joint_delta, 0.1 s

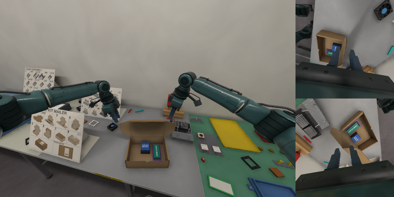R joints 81 31 -71 82 85 -93 -15, 545 -127 294, 6 20 -98, -90 44 3, 28. L joints 95 35 -101 73 106 -76 -55, 564 186 245, 0 -21 -98, 100 1 0, 28. Torso joints 490. Base. Camera 120 1 642, 86 1 -50, 1 -100 0

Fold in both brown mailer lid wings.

R489503500426519490267500 L500500500499500500500500 B500500500
